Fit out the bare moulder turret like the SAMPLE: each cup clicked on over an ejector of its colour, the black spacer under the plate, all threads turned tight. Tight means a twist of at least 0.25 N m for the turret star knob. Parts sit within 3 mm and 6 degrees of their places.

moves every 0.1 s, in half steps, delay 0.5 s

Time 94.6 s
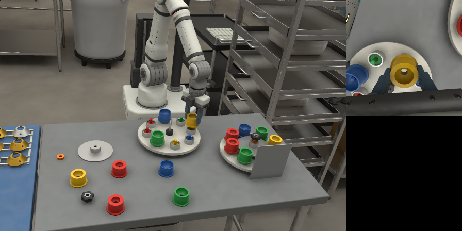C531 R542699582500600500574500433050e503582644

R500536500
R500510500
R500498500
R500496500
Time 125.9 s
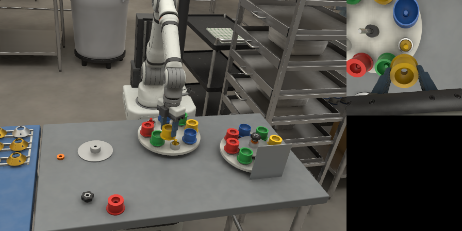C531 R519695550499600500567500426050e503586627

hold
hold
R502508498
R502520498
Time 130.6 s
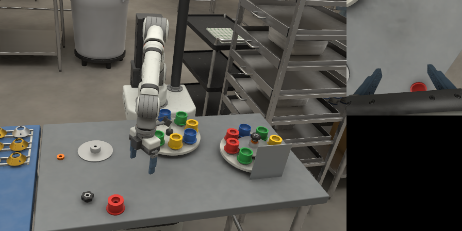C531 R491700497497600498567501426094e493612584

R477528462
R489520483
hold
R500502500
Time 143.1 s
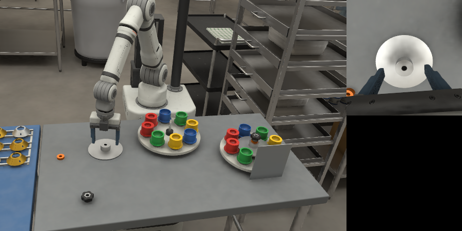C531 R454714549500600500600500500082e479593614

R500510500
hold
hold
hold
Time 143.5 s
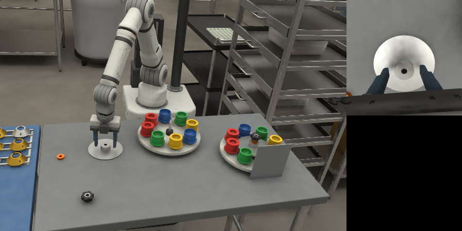C531 R454718549500600501600500500058e478594612

hold
R500494500
R502476502
R510450505
R525420510
R547402518
R566406526
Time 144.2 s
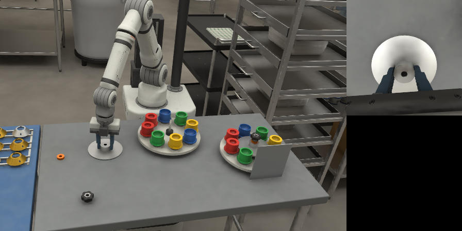C531 R454720549500600500600500500039e477595610

R581422533
R591440538
R597450541
R601458543
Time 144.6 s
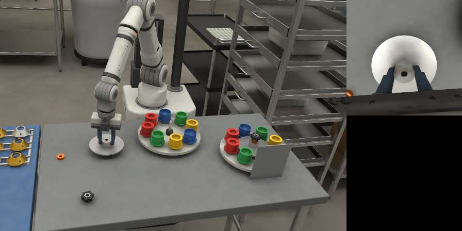C531 R457710551500600501600500500039e482590620

R603466543
R605474544
R605482544
R606488546
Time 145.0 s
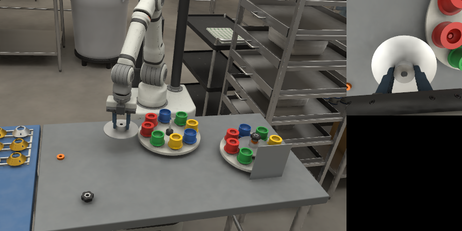C531 R471697556500600500600500500039e489585631

R601496543
R591504538
R572512531
R546516520
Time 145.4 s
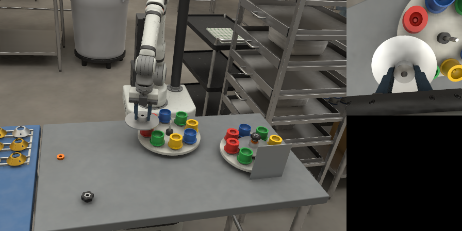C531 R494690566500600500600500500039e496582646

R525514510
R510506503
hold
hold
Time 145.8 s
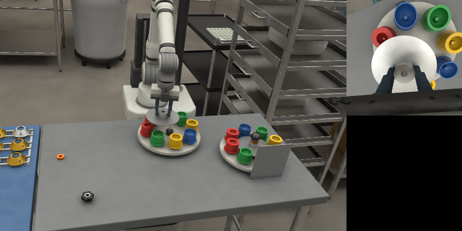C531 R511690574500600500600500500039e497582651

hold
hold
R502498500
R502502498
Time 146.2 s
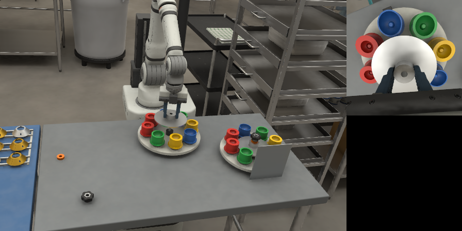C531 R518693576500600500600500500039e497582650

R502508498
R500516500
R500528502
R500536500
R500540500
R500538500
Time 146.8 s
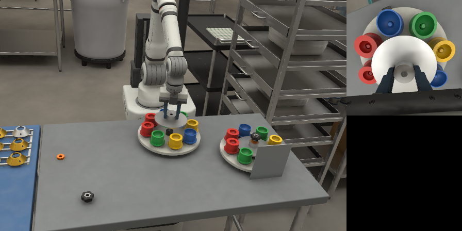C531 R518694576500600500600500500039e498582649

R500532500
R500520500
R500508500
hold
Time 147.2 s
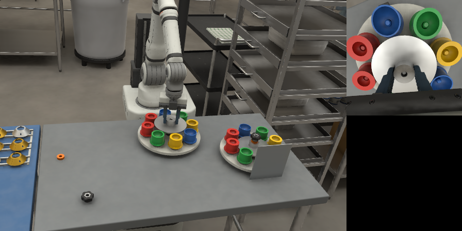C531 R518702576500600500600500500039e499582643

hold
hold
R500500500500500500531
R500498500
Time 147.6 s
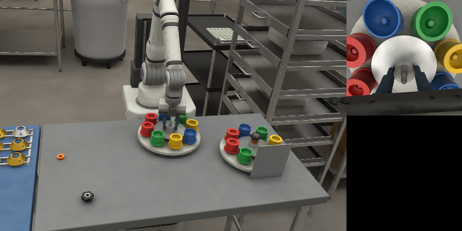C531 R518708576500600500600500500039e500583639

hold
R500496502
R500494502
R500488502
R500472500
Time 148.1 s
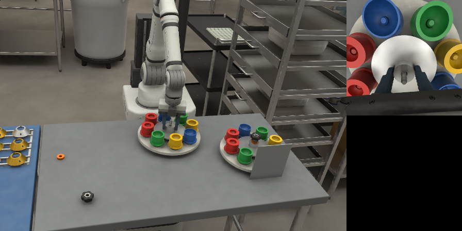C531 R518708576500600500600500500050e500583639

R500456500
R498444500
R492442497
R465452485
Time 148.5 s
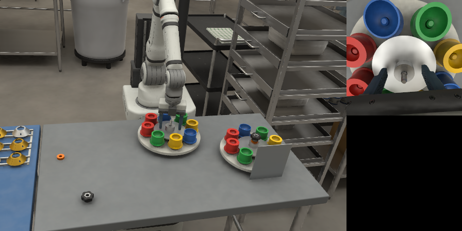C531 R518706576500600500600500500070e500583640

R436468472
R409486460
R396498454
R390506454
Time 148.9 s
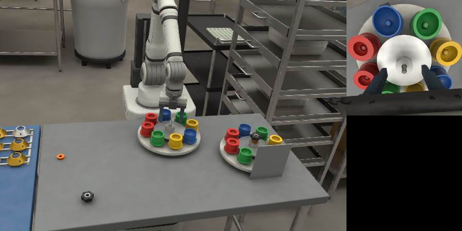C531 R518698576500600500600500500070e499582646

R388510454
R390514452
R390518452
R390520452
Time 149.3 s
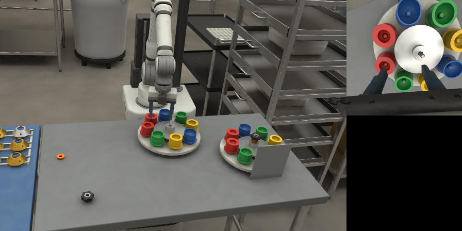C531 R502692569501600500600499500070e496582646

R388520454
R390520454
R390522454
R390526452
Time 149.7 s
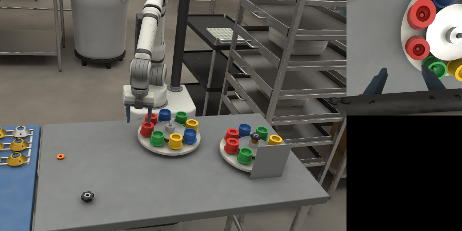C531 R480695559501600501600499500070e492584635

R390528452
R392530452
R392530454
R394534454
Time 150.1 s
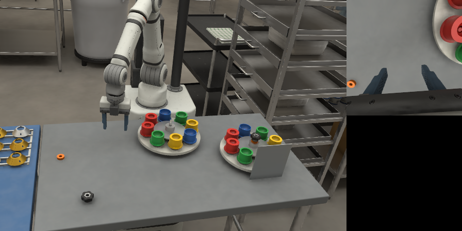C531 R458699550501600501600499500070e483588623

R396538454
R405542459
R421542467
R446536477
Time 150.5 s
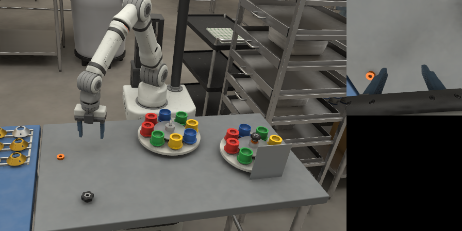C531 R437704541501600501600499500070e472596611

R471530485
R489518493
hold
R500500500
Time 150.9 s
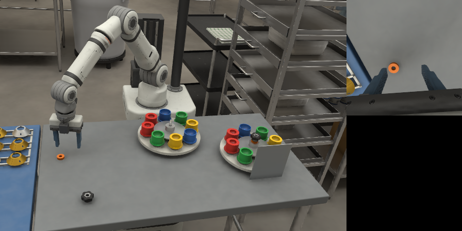C531 R420711534501600501600499500070e462604603

hold
hold
R500514500500500500460
R502526500500500500460
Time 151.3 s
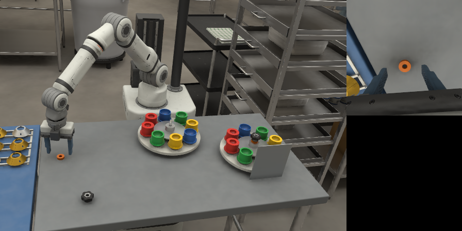C531 R414716531500600501600500500070e457610598

R502532502500500500460
R500524500500500500460
R500514502500500500460
R500506500500500500467
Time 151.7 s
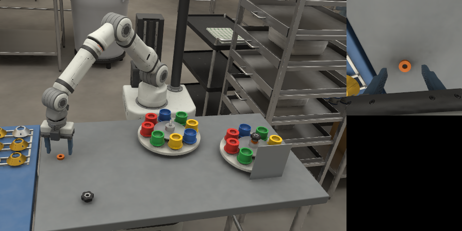C531 R414716531500600500600500500070e457610598

hold
hold
hold
hold
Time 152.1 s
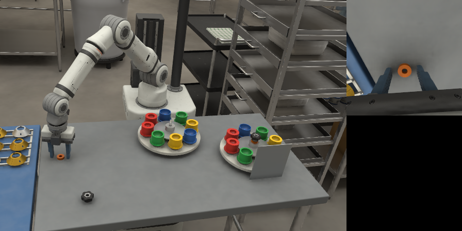C531 R414721531500600501600500500046e456612597

hold
R502498500
R508484505
R521466510
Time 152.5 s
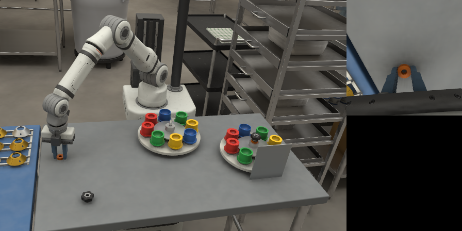C531 R414722531500600500600500500025e456612597

R548454522
R575450533500498500500
R593454540
R599456541500496500500
R601462543
R602464545
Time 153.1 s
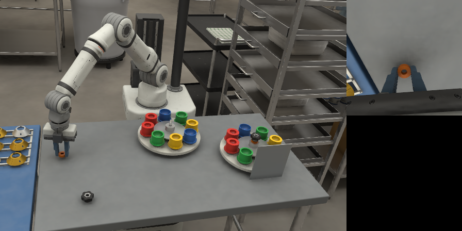C531 R419716533500600500600500500025e460607600

R602468545500498498500
R603470543500496498500
R603472543
R604472546502496498500
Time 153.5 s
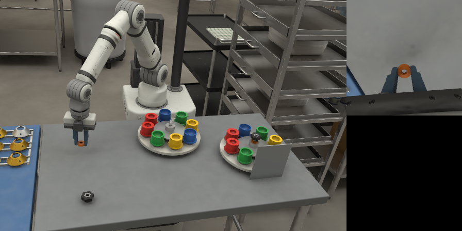C531 R438708541499600500600501502025e472596610

R604472546
R605474544500496498500
R605478544
R606480546500496500500
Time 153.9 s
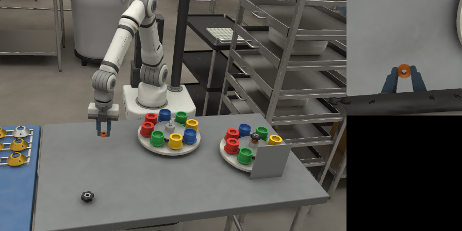C531 R458702550499600500600501504025e483588622

R606480546
R606482546502496498500
R606486546
R605490544
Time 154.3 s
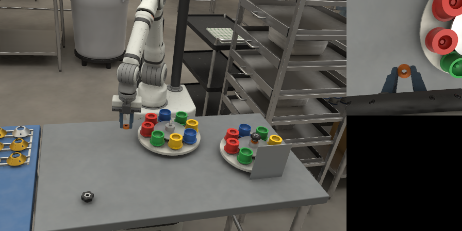C531 R479697559500600499600500506025e492584635

R595496541500498498500
R581504533500496498500
R556512523
R535516513
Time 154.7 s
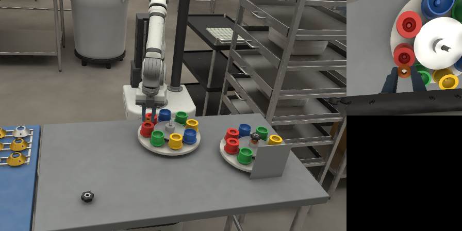C531 R497693567499600500600501509025e495582643

R514512505
hold
hold
hold
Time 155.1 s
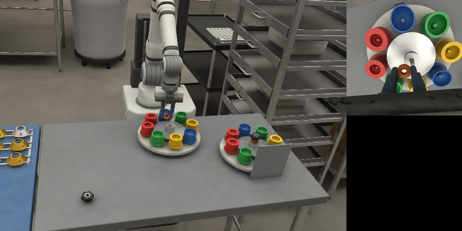C531 R515693575500600500599501510025e497582650

R502502498
R504504498
R504512500
R502520500
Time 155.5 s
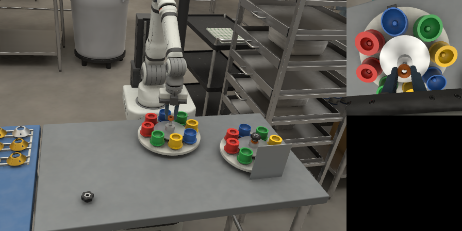C531 R518695576500600500599500510025e498582649

R500526500
R500526500
R500524500
R500520500
R500512500
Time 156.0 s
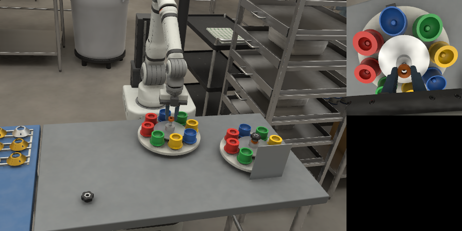C531 R518697576500600500599500510025e498582648

hold
hold
R500500500
hold
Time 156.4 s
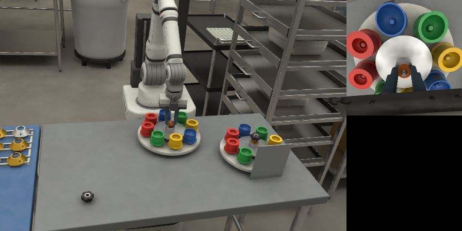C531 R518702576500600500599500511025e499582644

hold
R500498500500500500540
R500496500500500500540
R500496500500500500540
R500496500500500500540
R500494500500500500534
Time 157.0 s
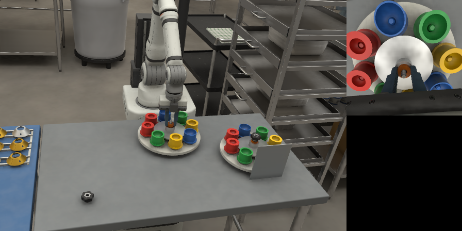C531 R518703576500600500599500511025e499582643

R500490500
R500476500
R498462498
R489454487500494500500
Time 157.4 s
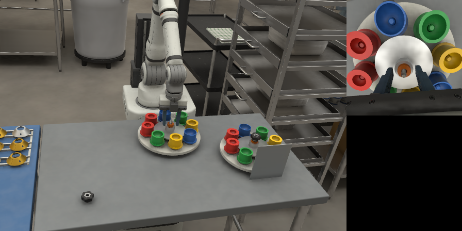C531 R518703576500600500599500511049e499582643

R479460470500488500500
R461474442500478500500
R445486419500470500500
R432496406500464500500
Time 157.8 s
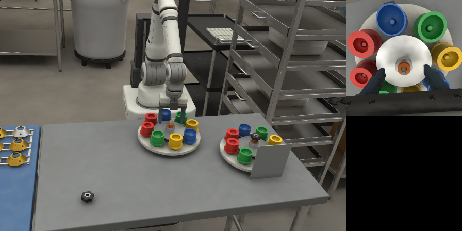C531 R518698576500600500599500511079e498582647

R431502401500462502500
R430508403500462502500
R432510404500462502500
R433514402498462500500
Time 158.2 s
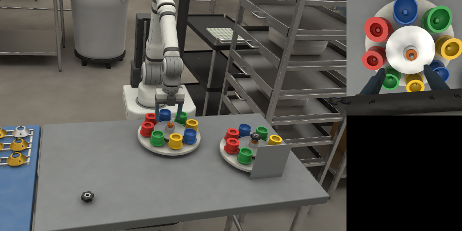C531 R511692566501600500597499524079e498582643

R433514402498462500500
R432516404498462502500
R432518404500462502500
R434520404500462502500
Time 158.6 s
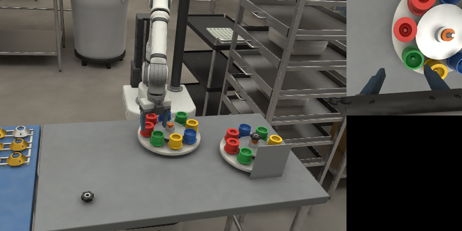C531 R498693546500600501587499549079e496586626

R432522404498462500500
R434522404498462500500
R432524406498464502500
R434526404498464502500
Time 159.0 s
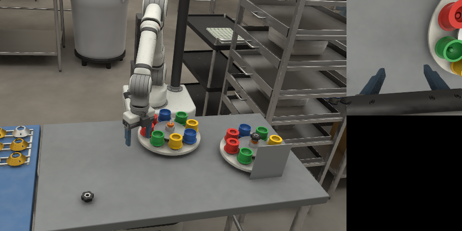C531 R484696527500600501571499570079e491594609

R434528404498464500500
R436530406498462500500
R436536408498464502500
R443538417498468502500
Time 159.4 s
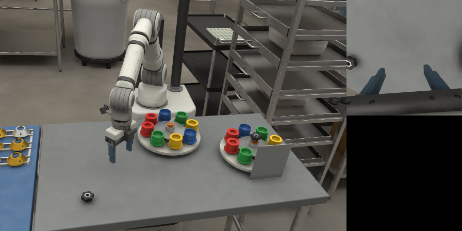C531 R473700510501600501553499584079e486602596

R452538429500474500500
R470534453500482500500
R484528474498490500500
R493514491
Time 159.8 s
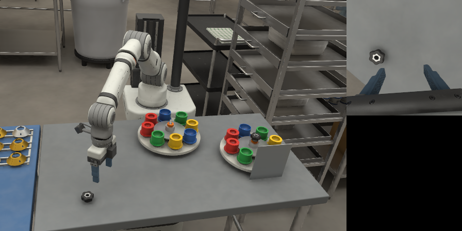C531 R460705491500600500530499595079e479619581

R496504498
hold
hold
hold
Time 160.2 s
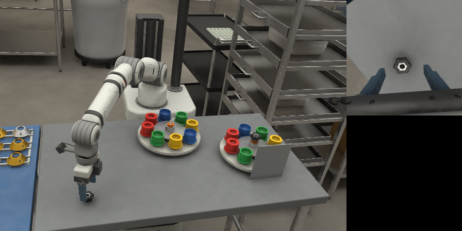C531 R451713479500600501514499599079e473640569

R502514500500500500460
R504528498500498500460
R502534500500498500460
R500528500500500500460
R500516502500500500466
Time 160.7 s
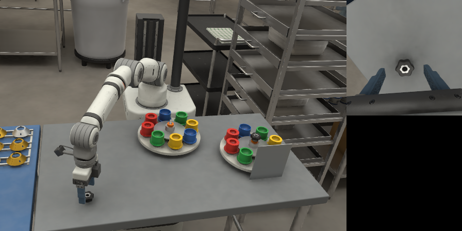C531 R451714478500600500514500599079e472642568

hold
hold
hold
hold
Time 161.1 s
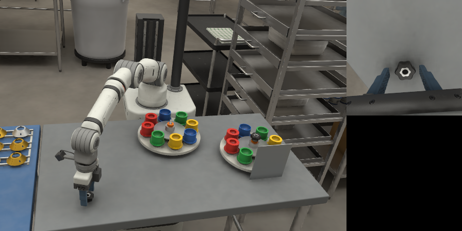C531 R451720478500600500513500599052e472644567

hold
hold
R500496502
R505482509500498500500
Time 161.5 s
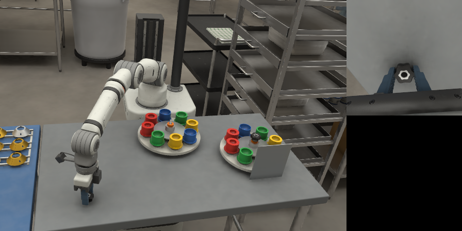C531 R451721478500600500513500599035e472644567

R514464521500496500500
R534450547500488502500
R550446573500482502500
R562450590500478500500
R564456594500478498500
R564462594502476498500
R566464594502476500500
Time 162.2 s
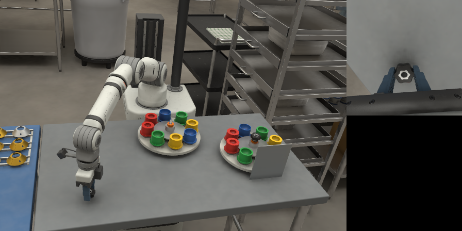C531 R454715482500600500509500600035e474635571

R568466596502476500500
R566468596502476500500
R566470596502476500500
R568472596500476500500
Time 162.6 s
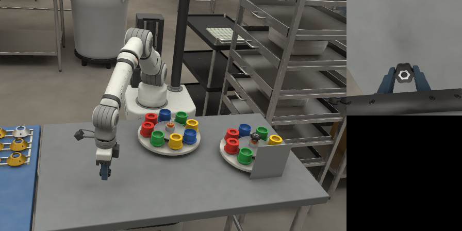C531 R466706501500600499493501600035e482612586

R568472596500474498500
R568472596502474498500
R566476596502476500500
R568478596502476500500
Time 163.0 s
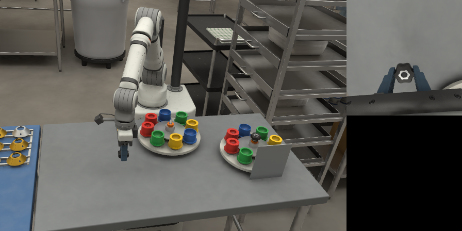C531 R479700520499600500477500597035e489598602

R567480598502476500500
R568482596502474498500
R568486596500474498500
R568488596500476498500
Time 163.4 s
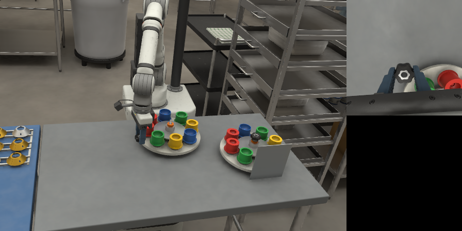C531 R493695539499600499460500592035e495588620

R562494590502478500500
R553502577502480500500
R538512552502486498500
R521516530500492498500
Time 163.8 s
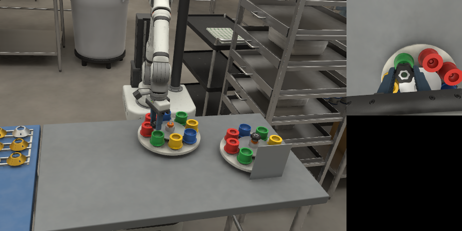C531 R506692559500600499445500583035e497583638

R509512511
R504504502
hold
hold
